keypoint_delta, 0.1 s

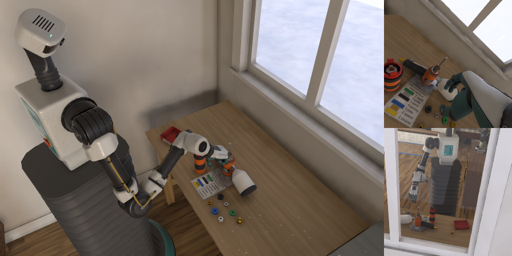R 58 998 878, 0 100 0, 86 0 51, 37, tips 15 21 124, 24 73 125, 6 73 125, -10 40 66, -21 39 59. Base. Camera 1213, -3 66 75, 100 5 0

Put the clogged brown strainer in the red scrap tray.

R525461540495499497503500501t500500500i500500500m500500500r500500500l500500500 B500500500
